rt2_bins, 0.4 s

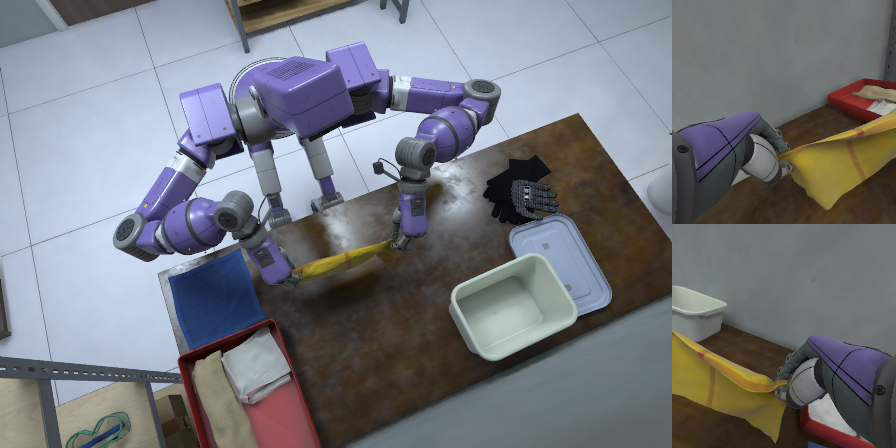R 496 -109 191, 13 31 -94, 99 4 15, 0, tips 16 41 123, 24 55 125, 7 55 124, -10 43 56. L 496 148 191, 14 -31 -94, -99 4 -15, 0, tips 16 -43 122, 23 -56 125, 6 -55 124, -10 -44 56. Base. Camera 768 -96 1200, -33 11 -94, 33 94 0

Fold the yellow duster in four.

0 127 127 125 154 140 129 255 128 128 128 128 128 128 128 128 128 128 128 128 127 129 125 104 142 128 255 128 128 128 128 128 128 128 128 128 128 128 128 128 128 128
